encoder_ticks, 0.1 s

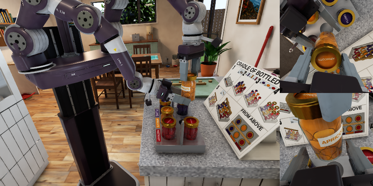R joints -42 37 68 51 1 -44 0, 496 205 177, 69 62 -39, 67 -75 0, 77. L joints 3 26 29 77 0 48 166, 508 212 273, 0 0 -100, 21 98 0, 56. Torso joints 944. Base. Camera 760 -334 480, -63 65 -43, 73 68 -6
1565,2468,2827,2630,2057,1547,2045,77,2078,2342,2381,2920,2044,2592,3934,56,944,0,0,2048

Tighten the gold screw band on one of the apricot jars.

1565,2485,2810,2614,2058,1563,2044,74,2078,2338,2381,2923,2045,2594,3936,45,944,0,0,2048
